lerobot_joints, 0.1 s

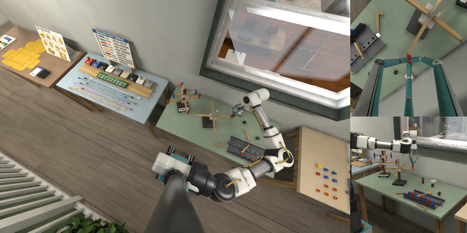R joints 75 50 -71 95 83 -96 24, 616 -299 257, 0 6 -100, 94 33 2, 8, tips 0 -8 199, 9 7 199, -10 7 199. Torso joints 422. Base. Camera 38 13 1178, 35 15 -92, 39 -92 -1
{"j1.pos": 75.4, "j2.pos": 50.2, "j3.pos": -70.7, "j4.pos": 95.4, "j5.pos": 83.0, "j6.pos": -96.0, "j7.pos": 23.5, "grip.pos": 5, "thumb_x.pos": 0.0, "thumb_y.pos": -7.8, "thumb_z.pos": 198.9, "index_x.pos": 9.4, "index_y.pos": 6.8, "index_z.pos": 199.3, "middle_x.pos": -10.0, "middle_y.pos": 7.3, "middle_z.pos": 199.2, "t1.pos": 421.9, "forward.pos": 0.0, "left.pos": 0.0, "turn_left.pos": 0.0}

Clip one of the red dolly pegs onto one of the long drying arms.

{"j1.pos": 74.6, "j2.pos": 51.4, "j3.pos": -70.3, "j4.pos": 96.5, "j5.pos": 83.1, "j6.pos": -94.7, "j7.pos": 23.5, "grip.pos": 0, "thumb_x.pos": 0.0, "thumb_y.pos": -0.9, "thumb_z.pos": 196.9, "index_x.pos": 0.3, "index_y.pos": 2.2, "index_z.pos": 195.8, "middle_x.pos": 0.1, "middle_y.pos": 1.2, "middle_z.pos": 195.2, "t1.pos": 421.9, "forward.pos": 0.0, "left.pos": 0.0, "turn_left.pos": 0.0}
